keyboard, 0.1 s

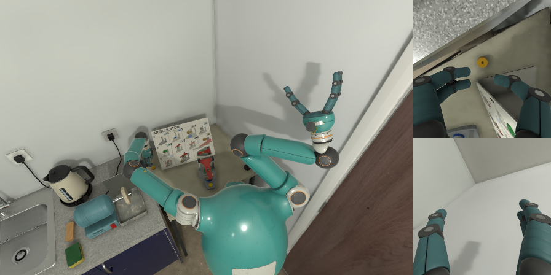R 298 363 560, -23 -77 60, 68 -57 -47, 126, tips 0 -75 146, 12 74 147, -12 74 147. L -435 1116 874, 1 100 0, 2 0 100, 36, tips 0 27 130, 12 -26 131, -12 -26 131. Base. Camera 2045, -4 72 70, 100 5 0

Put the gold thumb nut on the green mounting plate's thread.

L> f12
